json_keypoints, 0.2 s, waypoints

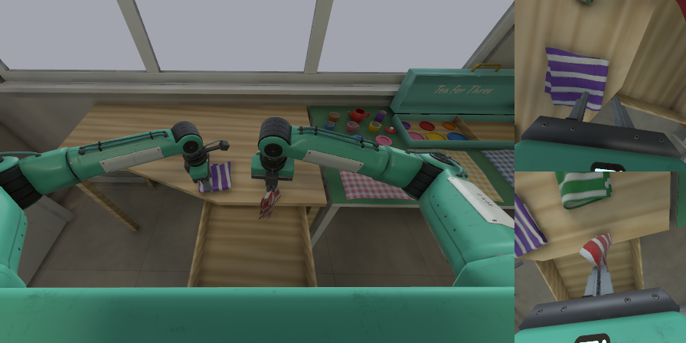R 479 -42 865, 1 -1 -100, -8 -100 1, 4. L 547 169 801, 1 -11 -99, -99 -13 0, 44. Base. Head 0 52. Camera 131 1 1394, 61 0 -79, 0 -100 0
{"right": {"points": [477.4, -40.9, 985.0, 479.6, -30.4, 864.9, 477.6, -53.9, 865.2]}, "left": {"points": [546.1, 182.0, 920.0, 515.5, 165.1, 800.8, 579.3, 173.5, 800.6]}, "base": [0.0, 0.0, 0.000], "head": [-0.002, 0.907]}

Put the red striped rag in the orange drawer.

{"right": {"points": [446.5, -53.6, 981.0, 447.3, -44.9, 860.9, 445.9, -64.9, 861.1]}, "left": {"points": [546.1, 181.9, 920.2, 515.6, 165.0, 801.0, 579.3, 173.5, 800.8]}, "base": [0.5, 0.0, 0.000], "head": [-0.005, 0.907]}
